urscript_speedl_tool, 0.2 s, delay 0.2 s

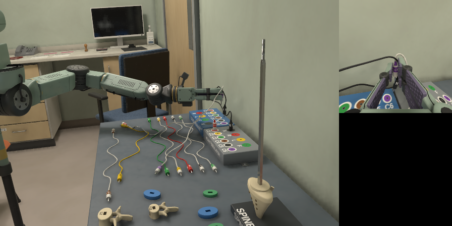R 165 303 1168, 98 0 -22, -21 -20 -96, 11. Base. Camera 1221, -2 30 95, 100 6 0

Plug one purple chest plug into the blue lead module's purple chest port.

speedl(in_tool([0.050, 0.003, -0.120, -0.59, -0.37, 0.18]), a=5)
rq_move(255)
set_base([0.000, 0.000, 0.00])
